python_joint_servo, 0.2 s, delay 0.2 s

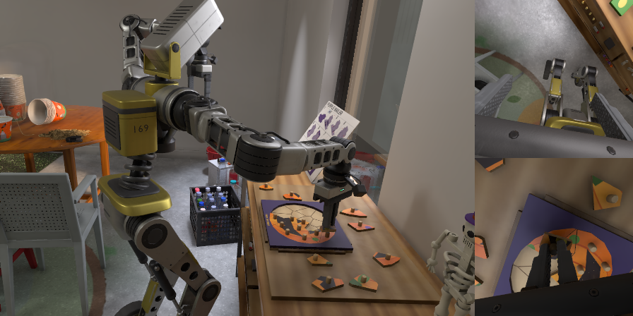R joints 98 104 -105 109 -95 84 94, 284 -509 79, 0 -1 -100, -100 -3 0, 11. L joints -15 136 47 125 -41 82 -123, 287 184 310, 0 0 -100, 0 -100 0, 110. Torso joints 378. Base. Camera -435 -988 549, 59 73 -34, 79 -61 6
right.servo_j([1.711, 1.821, -1.832, 1.909, -1.653, 1.462, 1.637])
right.gripper.move(0.011)
left.servo_j([-0.267, 2.370, 0.829, 2.188, -0.714, 1.429, -2.140])
left.gripper.move(0.110)
torso.move(0.378)
base.move(0.000, 0.000, 0.000)

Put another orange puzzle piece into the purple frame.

right.servo_j([1.702, 1.749, -1.849, 2.050, -1.661, 1.447, 1.643])
right.gripper.move(0.000)
left.servo_j([-0.266, 2.370, 0.829, 2.189, -0.713, 1.429, -2.139])
